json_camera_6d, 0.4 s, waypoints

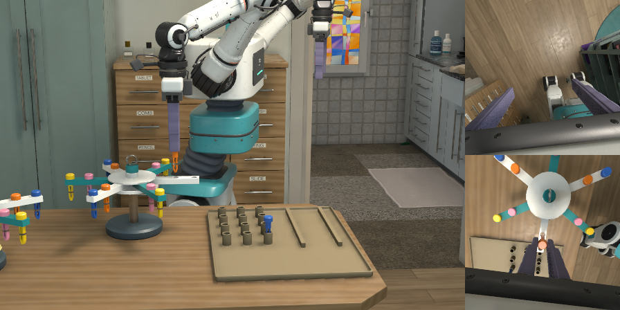R -138 -24 1688, 0 97 25, -4 -25 97, 19. L 289 -272 2325, 0 97 25, -20 25 -95, 128. Base. Camera 620, 0 -97 -25
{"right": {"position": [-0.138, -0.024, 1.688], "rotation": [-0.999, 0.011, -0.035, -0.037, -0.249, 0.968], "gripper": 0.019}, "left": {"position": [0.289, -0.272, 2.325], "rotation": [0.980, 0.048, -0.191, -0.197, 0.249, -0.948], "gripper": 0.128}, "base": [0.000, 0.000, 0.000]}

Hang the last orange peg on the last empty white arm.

{"right": {"position": [-0.138, -0.008, 1.692], "rotation": [-0.999, 0.012, -0.035, -0.037, -0.249, 0.968], "gripper": 0.000}, "left": {"position": [0.289, -0.272, 2.325], "rotation": [0.980, 0.048, -0.191, -0.197, 0.249, -0.948], "gripper": 0.128}, "base": [0.000, 0.000, 0.000]}
